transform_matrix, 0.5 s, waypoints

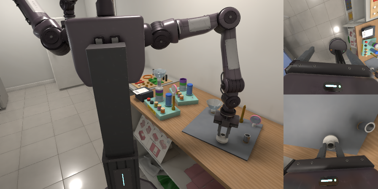R -73 -540 57, 0 0 -100, -56 -83 0, 28. L 483 251 507, 0 0 -100, 0 -100 0, 110. Base. Camera -729 -56 662, 89 -9 -44, -12 -99 -5
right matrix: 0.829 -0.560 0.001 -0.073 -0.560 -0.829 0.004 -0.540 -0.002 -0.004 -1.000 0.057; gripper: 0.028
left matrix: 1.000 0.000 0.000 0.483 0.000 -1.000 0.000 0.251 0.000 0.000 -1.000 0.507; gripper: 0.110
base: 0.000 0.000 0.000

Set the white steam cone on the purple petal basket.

right matrix: 0.829 -0.560 0.002 0.105 -0.560 -0.828 0.003 -0.537 -0.001 -0.004 -1.000 0.122; gripper: 0.000
left matrix: 1.000 0.000 -0.001 0.483 0.000 -1.000 -0.001 0.251 -0.001 0.001 -1.000 0.507
